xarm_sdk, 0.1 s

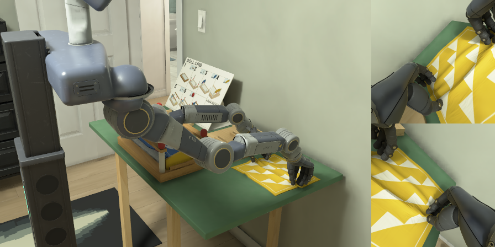R 732 -143 16, -1 0 -100, 97 23 -1, 0, tips 14 36 124, 23 49 125, 5 50 126, -13 47 122, -28 49 109. L 712 43 28, 1 -1 -100, -99 12 -1, 45, tips 15 -18 124, 21 -77 125, 4 -78 125, -12 -79 122, -27 -81 109. Base. Camera -198 -1054 783, 42 82 -40, 89 -46 0
right.set_servo_cartesian([731.6, -142.8, 16.3, -179.5, -0.2, 103.4])
right.set_gripper_position(0)
right.move_thumb(13.8, 36.2, 124.5)
right.move_index(22.9, 48.6, 125.2)
right.move_middle(5.1, 49.7, 126.2)
right.move_ring(-12.5, 46.9, 121.8)
right.move_little(-28.0, 49.5, 108.7)
left.set_servo_cartesian([711.9, 43.4, 28.3, -179.2, -0.2, -96.7])
left.set_gripper_position(397)
left.move_thumb(15.3, -17.5, 123.9)
left.move_index(20.7, -76.9, 125.0)
left.move_middle(4.2, -77.9, 125.0)
left.move_ring(-12.2, -78.6, 122.0)
left.move_little(-27.3, -80.8, 109.2)
base.move(0.0, 0.0, 0.0)

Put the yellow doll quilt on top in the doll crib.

right.set_servo_cartesian([731.5, -142.7, 15.4, -179.5, -0.2, 103.4])
right.move_thumb(17.5, 60.0, 115.2)
right.move_index(19.1, 34.1, 119.2)
right.move_middle(5.1, 41.0, 121.9)
right.move_ring(-12.6, 46.8, 121.8)
right.move_little(-28.0, 49.4, 108.7)
left.set_servo_cartesian([712.3, 42.9, 27.5, -179.5, -0.1, -97.0])
left.set_gripper_position(429)
left.move_thumb(15.4, -14.9, 124.0)
left.move_index(20.7, -78.4, 125.2)
left.move_middle(4.1, -77.7, 125.1)
left.move_ring(-12.3, -78.4, 122.0)
left.move_little(-27.3, -80.6, 109.2)
